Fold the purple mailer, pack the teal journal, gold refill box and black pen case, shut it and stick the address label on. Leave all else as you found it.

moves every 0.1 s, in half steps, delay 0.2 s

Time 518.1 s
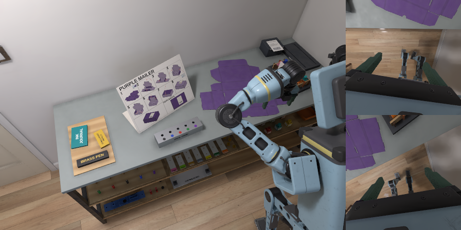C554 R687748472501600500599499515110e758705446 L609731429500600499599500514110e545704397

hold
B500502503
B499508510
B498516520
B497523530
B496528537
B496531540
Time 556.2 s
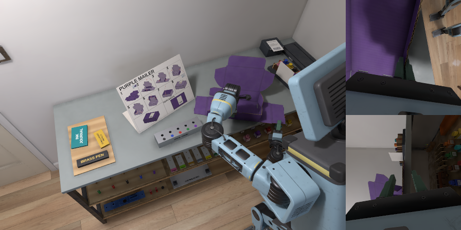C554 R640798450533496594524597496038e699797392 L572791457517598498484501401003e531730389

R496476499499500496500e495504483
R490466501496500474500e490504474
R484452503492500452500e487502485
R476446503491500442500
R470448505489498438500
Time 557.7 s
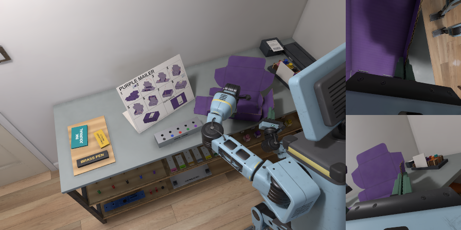C554 R620770456518482597598511483002e685795393 L572791458517598498484501401003e531730389

R506528498490500455500
R546546492493500463500
R546562492491500457500
R522562497490500447500
R502550499488500441500
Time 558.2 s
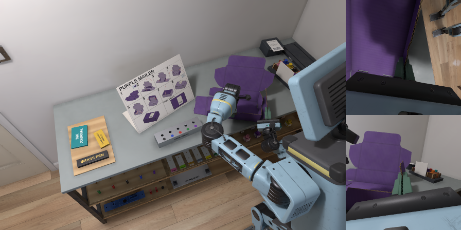C554 R618772456510483598592464485002e688796394 L572791458517598498484501401003e531730389

R494542502489500438500e514500506
R492536502489500438500e509498508
R492532502490502440500e506500505
R494526502492500452500
R498514501496500472500
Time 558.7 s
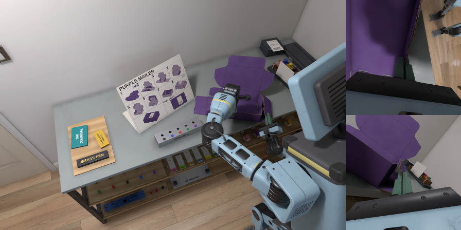C554 R620785456502489599561422490002e695797394 L572791458517598498484501401003e531730389

R502492499500500508500
R506472498507500542500
R508464498509500558500
R508462498511500562500
R506462498511500562500e486498502
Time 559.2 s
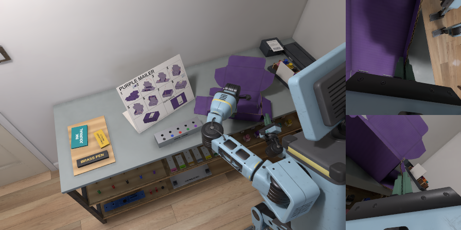C554 R619785456501490600555417491002e695797394 L572791458517598498484501401003e531730389

R504466499509500558529e485496505
R502480499505500536500
R500494500502500514500
hold
hold
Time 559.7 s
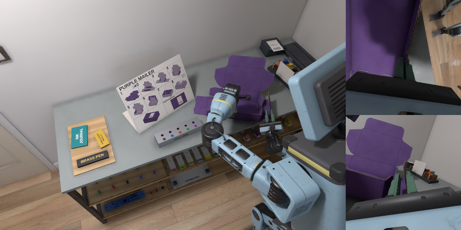C554 R620776456508485599587454486023e692796394 L572791457517598498484501401003e531730389

hold
R503500495
R512502465
R521506439
R517506453
R505502484
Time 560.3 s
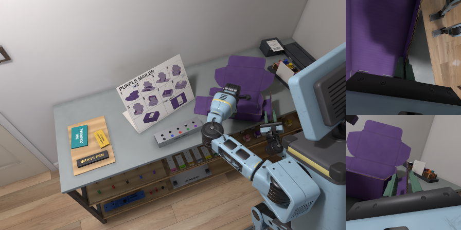C554 R621776453508484598588455486031e693797392 L572791458517598498484501401003e531730389

hold
hold
hold
R524508495486496523500
R546514492472494544500e540506475
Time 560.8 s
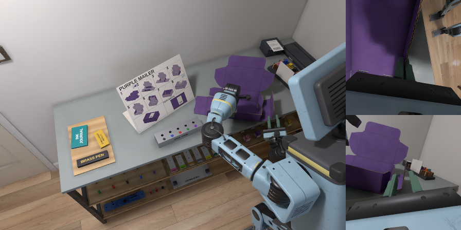C554 R624777447508484598588455486031e695798388 L572791457517598498484501401003e531730389

R555518494468492552500e551504476
R551516503468492552503e554502479
R544516520468492552500e548500487
R530514537468492552508e539498498
R515514548468492552500e525498507
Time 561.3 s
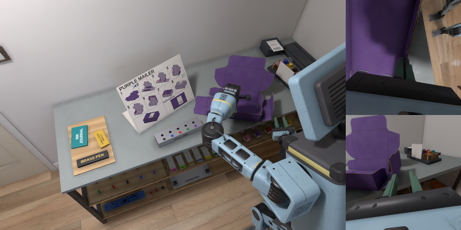C554 R634780446503509600599487498034e705799383 L572791457517598498484501401003e531730389

R502512554468492552508e515498514
R496510556468492552500e510496520
R494508554468492552508e509496522
R491506553468490552500e511496524
R491506553468490552508e512494526
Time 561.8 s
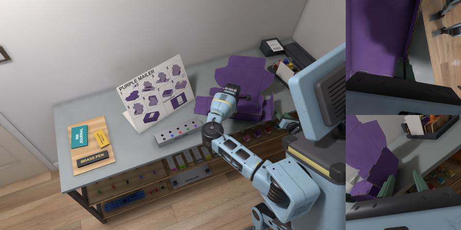C554 R638784458485536592593535502050e712798385 L572791457517598498484501401003e531730389

R492506555468490552500e515492527
R489504552469492549500e511492528
R473500534480494531500
R455498516
R446498508
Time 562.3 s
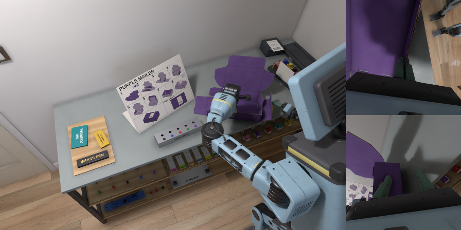C554 R636785473458547577567574491066e714796392 L572791458517598498484501401003e531730389

R444496509499500498504
R438488511498500494500
R430478511500500492505
R432476510498500488500e429482541
R442480509497500484500
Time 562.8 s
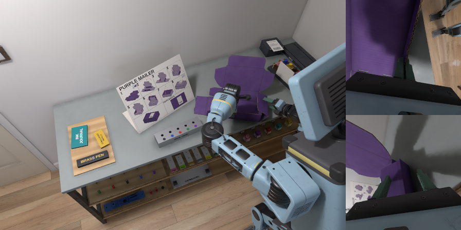C554 R622783476455548575564576489070e701796398 L572791458517598498484501401003e531730389

R463496507495500476500
R478508503494498468495
R488516502493500464500
R490520501493500463494
R494526500491500459500
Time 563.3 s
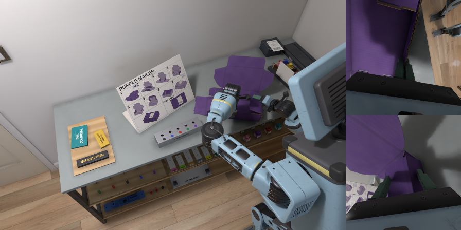C554 R609780478465558574577562487068e685790407 L572791458517598498484501401003e531730389

R496534499489498457494
R496540499486498456500
R499548498485498452486e473474527
R506564498483498445500
R508580498478498442492
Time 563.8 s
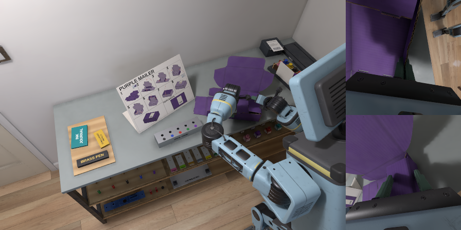C554 R609779478487567573593535485057e675784415 L572791458517598499485502401003e531730389

R510594497466498458500
R497506505500500508500 L497504505500500500500
hold
R495508506501498502505
hold
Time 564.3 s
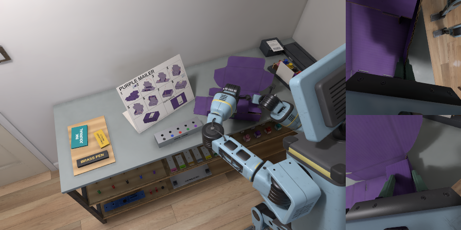C554 R609777478501569572597516483044e671779419 L572791458517598499485502401003e531730389

hold
hold
R502512501
hold
hold
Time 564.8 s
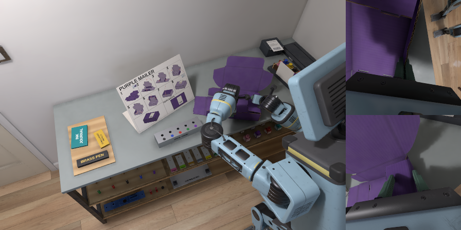C554 R608777479499568573597518484049e671779419 L571791458517598499485502401003e531730388

hold
hold
hold
hold
hold
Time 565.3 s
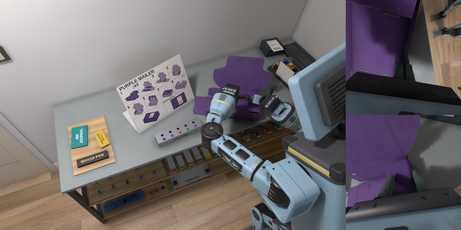C554 R608777479499568573597518484049e671779419 L571791458517598499485502401003e531730388

R507514502491496511509 L502508499
R509516503485492526513 L502510499
R507518504490494535500
R501518504500498540504
R501516504505500542500e548536464
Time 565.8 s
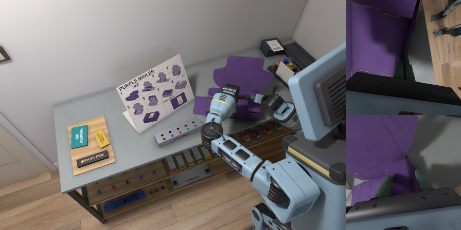C554 R609778479491571569596526486062e673781417 L571791458517598500485502401003e531730388

R501512504507500544503e548532464
R503506503506500540500e541528464
R502502499505500536500
R500498500505500536500
R498496501505500538506
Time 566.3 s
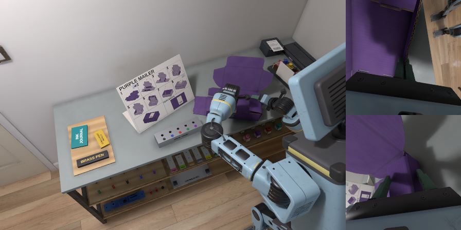C554 R609781479464561571579560489070e684790408 L571791458517598500485502401003e531730388

R502492501507500544500
R506490500508500546500e540520459
R502492499506500532500
R498496501
hold
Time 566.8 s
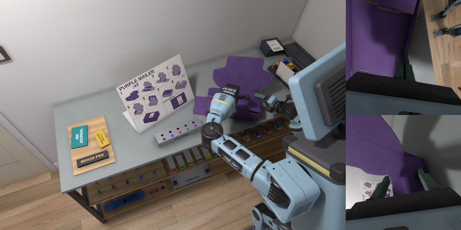C554 R610779479446540574552585492076e692795398 L571791458517598500485502401003e531730388

hold
R492504502498506486495
R492510507497512470490
R492512507495514462500
R494510508495516464494
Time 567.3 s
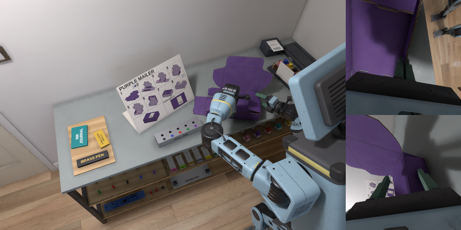C554 R610779479448540575552585491075e691795397 L571791458517598500486502401003e530730388

R497514509498516465500
R499510511503510468504
R503510516506492471500e508490531
R509508522509474474504e542494541
R512510526509464476500
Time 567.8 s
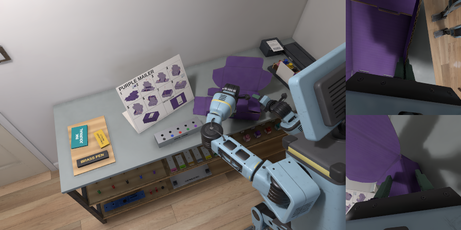C554 R609781481473554580575564482065e679791402 L571791458517598500486503401003e530730388

R511508524509460476505
R510508524512458479500
R506508525514458485505
R506510525514456490500
R504510526512454490500
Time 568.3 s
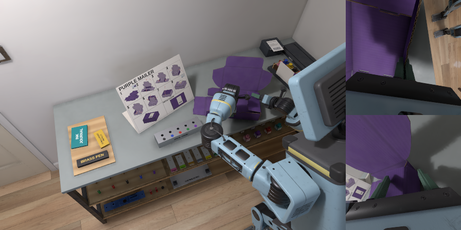C554 R611780486458551575586549515075e693789412 L571791458517598500486503401003e530730388

R501512525509452495500e577460554
R496514522504450501491
R494514514498454507500
R492514509492464507490
R494512500490486507500
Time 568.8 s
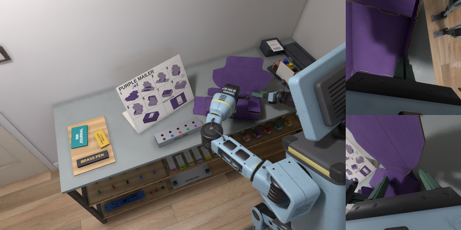C554 R610780492430544556571544555077e712781425 L571791458517598500486503401003e530730388

R499512496489506505494
R499512490491516505500
R498514488490518503500
R497508490494512502500
R497502497
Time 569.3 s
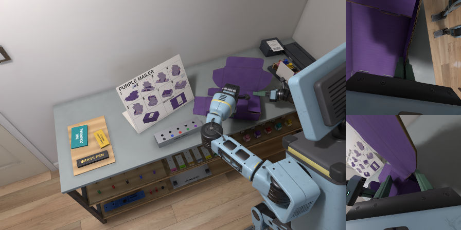C554 R609781492421540546561555557061e715779426 L571791458518598500486503401003e530730388

hold
R498502499498500501500
hold
hold
R496506499507492488496
R494510500516486476492
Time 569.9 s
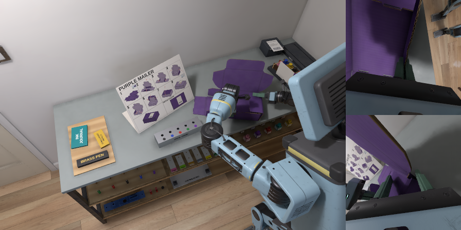C554 R609782491423540550564557552062e713782424 L571791458518598500486502401003e530730388

R494514500522486468500
R495516497524492461506
R504516499522502458500
R512512498517510459500
R513508496508520470500
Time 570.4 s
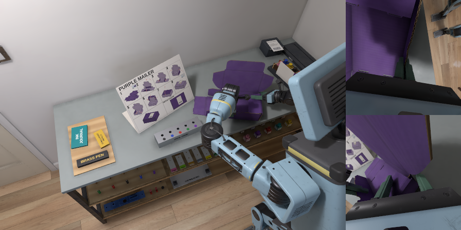C554 R608785490431551552570529565060e712778429 L571791458518598500486502401003e530730388

R512506492499526482504 L502510499
R510506491496530487500
R507504489495532489496e461506495
R502504485491534492500
R499506482488536493495
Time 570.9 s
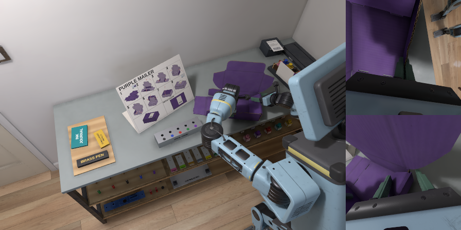C554 R611786489456562566587510549064e704779429 L571791458518598500485502401003e531730388

R498506480486538496500
R498506480486538496494
R496508480487538491500
R494510481490538486494
R492510481491538484500
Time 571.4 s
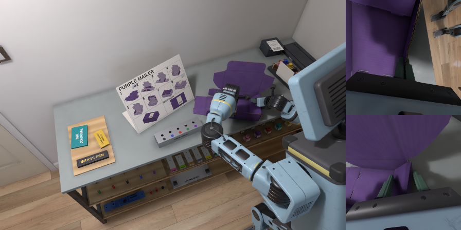C554 R611787483483571569598509515050e689780426 L572791458518598499485502401003e531730388

R495510483489536485500
R498516488479522492500
R501520496469508501497e481486506
R504526499466500504500
R504524499468498504500
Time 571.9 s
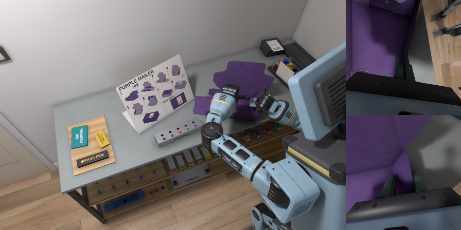C554 R610790479509580559599498487041e672776423 L572791458518598500485502401003e531730389

R501516498480498502500
R502506499492500502470
R515500500
R522498497500500500490
R518500499501500496490
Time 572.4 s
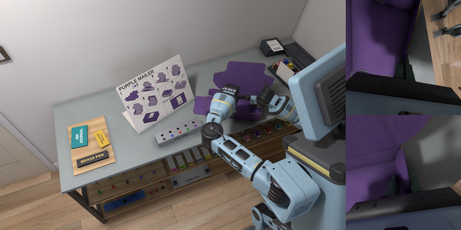C554 R611794479506590543599499487026e670774425 L571791458518598500485502401003e531730388

R509502501500500494480
hold
hold
hold
hold
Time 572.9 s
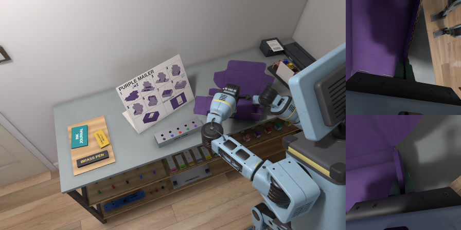C554 R614793478507590543599499487009e673775424 L572791458518598500485503401003e531730389

hold
R501506502504498499509
R501512502512498498500
R502518501518500497500
R502524499519500494509
R502524499515498495500
R501520498
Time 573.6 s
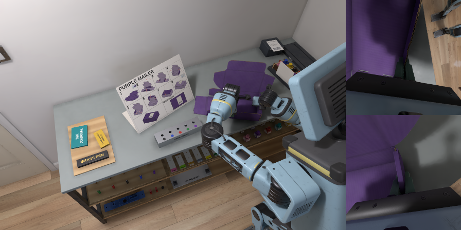C554 R614794479508587549599499486010e674777424 L572791458518598500485503401003e531730389

R501524498
R501526498
R501526498
R502528499
hold
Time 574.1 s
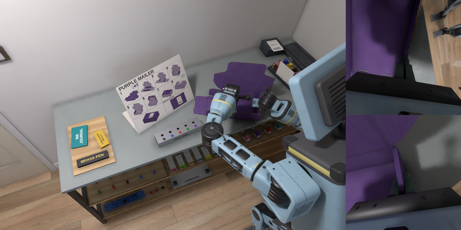C554 R614795479508585552599499486010e675778423 L572791458518598500484502401003e531730389

hold
R502528499
hold
hold
hold
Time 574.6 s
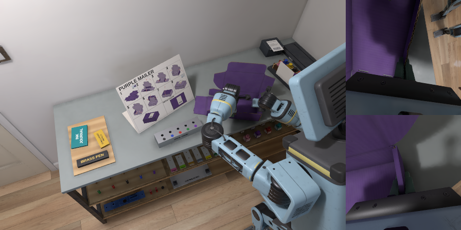C554 R614795479508585552599499486010e675778423 L572791458518598500484502401003e531730389

Re519508500
R502526499e528498516
Re534490527
Re534486529
Re529486527
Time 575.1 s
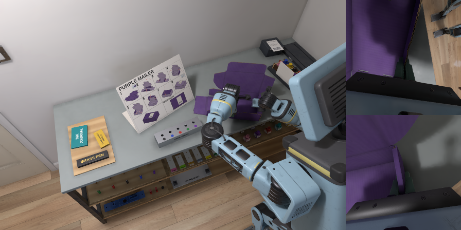C554 R614795479508585552599499486010e676777425 L572791458518598500484502401003e531730389

hold
hold
R502524499510498497490
R501512502
R501500502509498495513
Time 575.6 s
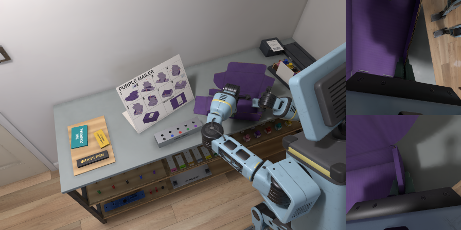C554 R614795479508585552599499487010e680772431 L572791458518598500484502401003e531730389

R499496502
hold
hold
R499498498504500501500
R495472478
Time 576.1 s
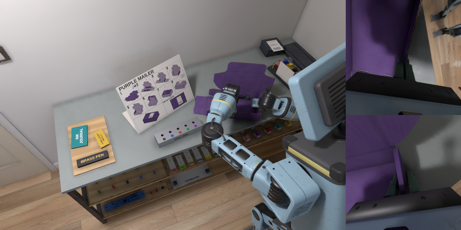C554 R614795479509584553599498487022e680772431 L572791458518598499484502401003e531730389

R492442461502498499504e492482515
R488432455500492500500e509438556
R493442463499486498500e526408578
R495458470496470495500e530420562
R490472474491448492500e532454536
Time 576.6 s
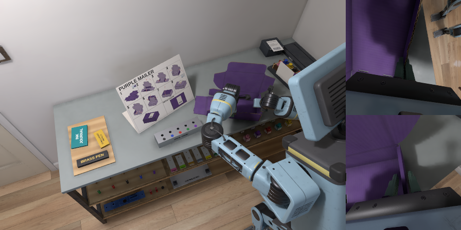C554 R612785472507583555599499490026e680767436 L572791458518598500484502401003e531730389

R486480475489434491500e532474524
R484484474491432490503e531480518
R483488472491432490500
R480488469491432490500
R480490469491432490500
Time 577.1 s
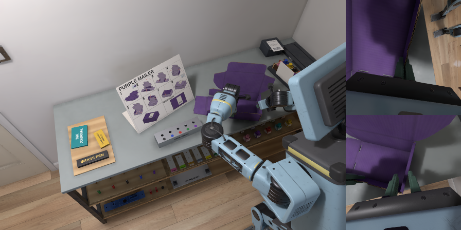C554 R610777464488587549593493536029e688754447 L572791458518598499484502401003e531730389

R480494469491432490500
R477502474491432490500
R475512479489432491504
R473522487491436492500
R474532496491442492500
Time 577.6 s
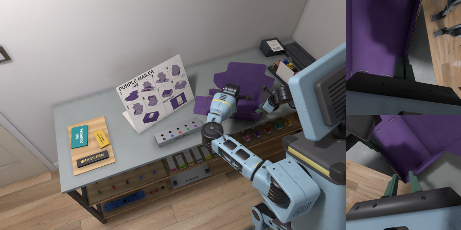C554 R604774455471592528552491585029e692750449 L572791458518598499484502401003e531730389

R475542501494462495500
R476550505498484499500e490508495
R480554504 L496504501
R481554506500500500467 L494498502498500501525
R487540504 L495496504
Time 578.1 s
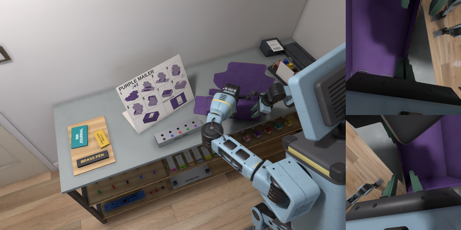C554 R598784454469595509512495599033e690750449 L572791458518598499484502401003e531730389

R494516502 L499496502
hold
L502498499
L494476502
L484444503
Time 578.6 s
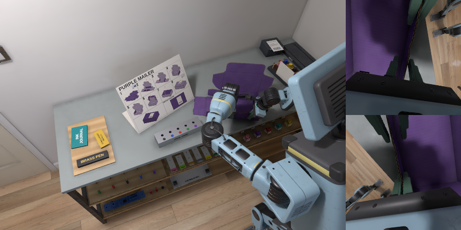C554 R595792455469595508512495599003e688753447 L571790459517598499484501401028e531730389

L478426503
L477424501
R522500504502492499500 L492432480497482490500e471468475
R553500509502478499500 L509442449495456478500
R573500513500470500500 L519448431493440471500
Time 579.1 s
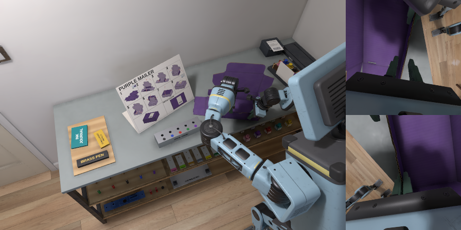C554 R595792455469595508512495599003e688753447 L567776459517598499484502401028e529724388

R577500514500470500500 L521450426492438469494
R576500514500470500500 L522450428494438468500
R574500517500468500500 L522452428494436468495
R574500517500468500500 L526458427492436467500e454498412
R575500519500468500500 L531466425492438467495e460494410
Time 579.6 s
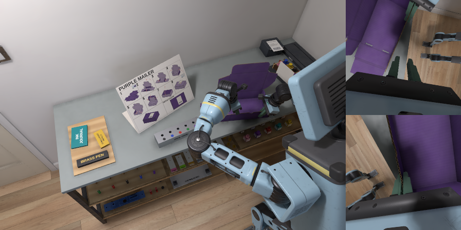C554 R613792458468595501487495599003e706752449 L571761443539592509534495406022e514722371

R574500521502468499500 L544488432492438469500
R572500522502468499500 L554514446492438469497
R572500522500468500500 L558540465494438468500
R570500524500470500500 L556558485494438468493
R548502519500478500500 L554566498494440468500
